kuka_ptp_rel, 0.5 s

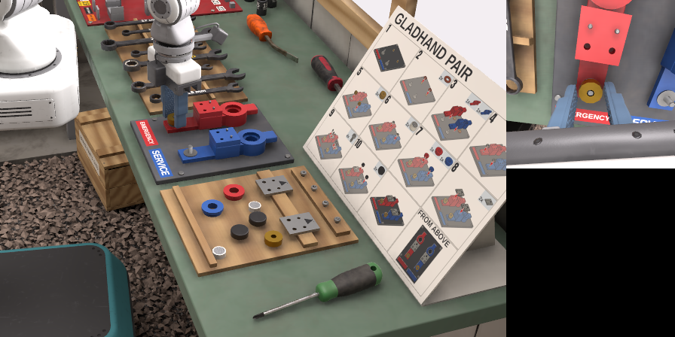R joints 40 19 135 0 26 117, 340 -233 39, 1 0 -100, 39 -92 0, 32. Torso joints 500. Base. Camera 193 -1447 775, 20 80 -57, 98 -20 5

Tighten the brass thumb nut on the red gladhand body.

PTP_REL {A1 -0.05, A2 0.00, A3 0.01, A4 0.04, A5 0.00, A6 -3.25}
GRIP(18.4)
